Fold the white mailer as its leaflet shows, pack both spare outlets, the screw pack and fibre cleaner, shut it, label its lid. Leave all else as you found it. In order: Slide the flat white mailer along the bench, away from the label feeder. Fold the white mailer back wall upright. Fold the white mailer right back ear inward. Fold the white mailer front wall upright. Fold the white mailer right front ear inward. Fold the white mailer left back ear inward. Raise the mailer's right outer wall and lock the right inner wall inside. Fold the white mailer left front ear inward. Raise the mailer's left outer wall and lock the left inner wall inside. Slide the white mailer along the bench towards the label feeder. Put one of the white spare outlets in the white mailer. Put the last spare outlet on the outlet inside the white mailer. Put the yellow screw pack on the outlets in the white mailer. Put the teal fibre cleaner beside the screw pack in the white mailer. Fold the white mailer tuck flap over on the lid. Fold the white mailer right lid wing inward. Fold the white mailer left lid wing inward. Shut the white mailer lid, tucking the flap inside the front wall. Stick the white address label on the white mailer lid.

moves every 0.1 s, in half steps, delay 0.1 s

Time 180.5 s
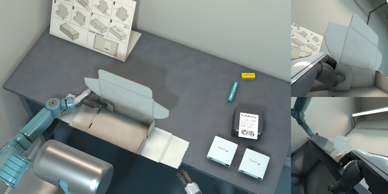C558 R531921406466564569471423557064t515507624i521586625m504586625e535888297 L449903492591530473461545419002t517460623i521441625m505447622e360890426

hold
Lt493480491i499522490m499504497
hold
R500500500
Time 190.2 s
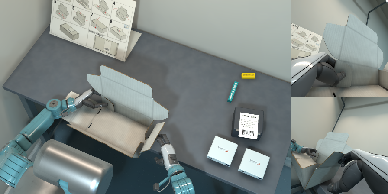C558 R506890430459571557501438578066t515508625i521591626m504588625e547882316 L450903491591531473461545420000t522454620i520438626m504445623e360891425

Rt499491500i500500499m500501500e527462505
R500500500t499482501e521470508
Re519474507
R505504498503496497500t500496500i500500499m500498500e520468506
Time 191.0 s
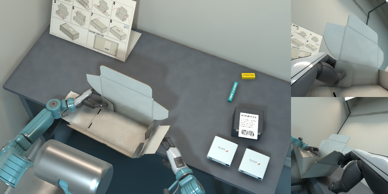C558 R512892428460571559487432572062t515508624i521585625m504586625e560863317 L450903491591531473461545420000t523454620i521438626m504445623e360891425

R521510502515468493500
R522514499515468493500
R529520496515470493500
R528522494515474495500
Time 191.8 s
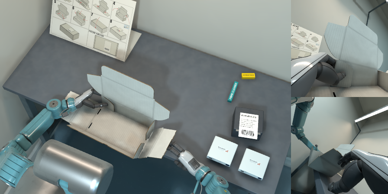C558 R520897427446564556460423549064t515508624i521586626m504586625e564852329 L450903491591531473461545420000t523454620i521438626m504445623e360891425

hold
L500502500504500500500
R497498499 L500504500509500500500
R484492494496510502500 L500506500509500500500
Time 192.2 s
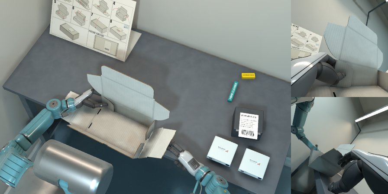C558 R520897427447564555460423550064t515508624i521586626m504586625e564852329 L450903491591532474461546420000t523454621i521438626m504445624e360891425

R469486485493520503500 L499506498509500500500
R462484480488524503500 L499504498512500501500
R465486481488524503500 L502506499512500501500
R477492488
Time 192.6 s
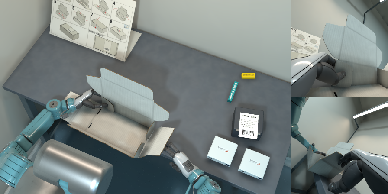C558 R516895425451565558466425556064t515508624i521586626m504586625e564853322 L449904491591534475460550423000t524454621i521438626m504445624e361891425

R491498495498504501500
L500500500
hold
R498498501500502500500
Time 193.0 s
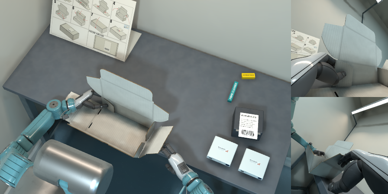C558 R512894423455567559472427562064t515508624i521586626m504586625e563854318 L450905491591535476460553425000t524454621i521438626m504445624e361892424

R494496501495512502500
R487494501490524507500t500499500i500501500m500501500 Lt493482490i499523490m501503498
R483494501488528508500t500498500i500503500m500502500
R484494499489524505500i500504500
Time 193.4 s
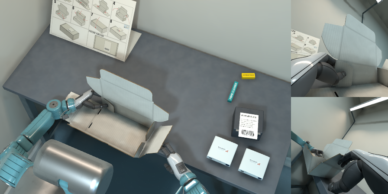C558 R511893423459568560479429567064t515507624i521586626m504586625e561858315 L450905491591535476460553425000t524454621i522438626m504445624e361892424

R487494500490524507500t500498500
R476488509487524515500e439590491 Lm500501499
R461484520484522523500t500498500i500503499m500502500
R449482523485522525500t500492500i500509499m500508500
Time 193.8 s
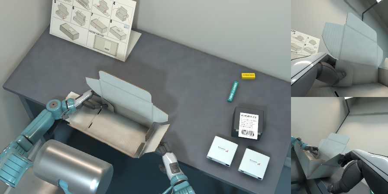C558 R507892424464571560496435576068t515505624i521589626m504588625e550877309 L450904490591535477460553425000t525454621i524438626m505445624e361892424

R440486523484522523500t500490500i500513499m500510500
R433492522485522520500i501512499
R432496520487522515500i501508499
R453498513491516509500
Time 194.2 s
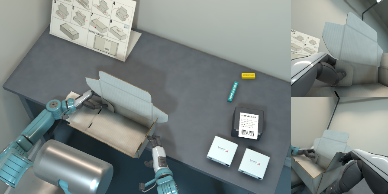C558 R494889428461572558519445581088t515496624i521601625m504597625e532896318 L450905490591535477460553425000t525454621i524438626m505445623e361892424

Ri501501500
Ri501498501
Ri501497501
R496502502499500498500t500498500i500499501m500503500
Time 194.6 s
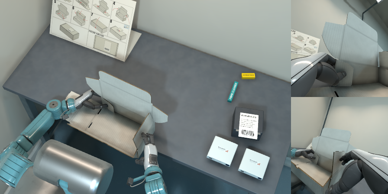C558 R489889430463573558527449582091t515495624i521604624m504598625e522901322 L450905491591535477460553425000t525454621i524438626m505445623e361892424

R485508505501508493500t500495500i500501500m500505500
R474514510504518485500
R467518510507524481500
R466520513507526481500t501504501i500498501m500497500e410522501
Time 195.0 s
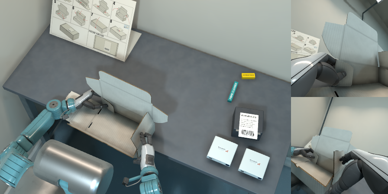C558 R486890431470574561530446579096t515491624i521604625m504602625e515904323 L450905491591535477460553425000t525454621i524438626m505445623e361892424

R470516516502520479500t500505501i500495501m500495500e443510515
R480512518497514479500t500507501i500492501m500493500e478502530 Lt491481490i496524490
R489506514498506486500t500508500i500487501m500490500e506498528
R496504511498498492500t500498500i501487500m500488500e524496518
